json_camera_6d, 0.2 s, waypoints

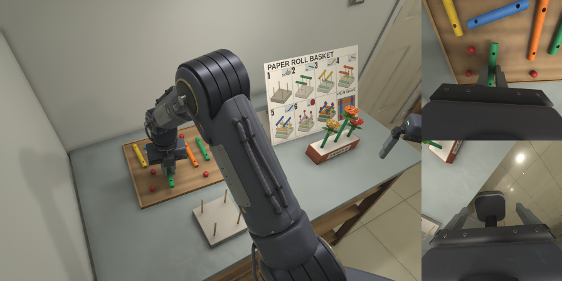R 505 46 684, -3 69 72, 96 23 -17, 110. L -132 98 855, -4 69 72, 96 -17 21, 15. Base. Camera 1557, 4 -69 -72
{"right": {"position": [0.505, 0.046, 0.684], "rotation": [0.282, -0.685, 0.672, 0.959, 0.227, -0.172], "gripper": 0.110}, "left": {"position": [-0.132, 0.098, 0.855], "rotation": [-0.263, -0.704, 0.659, 0.964, -0.167, 0.207], "gripper": 0.015}, "base": [0.000, 0.000, 0.000]}

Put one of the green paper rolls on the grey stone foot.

{"right": {"position": [0.505, 0.046, 0.684], "rotation": [0.282, -0.686, 0.671, 0.959, 0.228, -0.171], "gripper": 0.110}, "left": {"position": [-0.122, 0.084, 0.827], "rotation": [-0.161, -0.717, 0.678, 0.986, -0.093, 0.136], "gripper": 0.011}, "base": [0.000, 0.000, -0.001]}
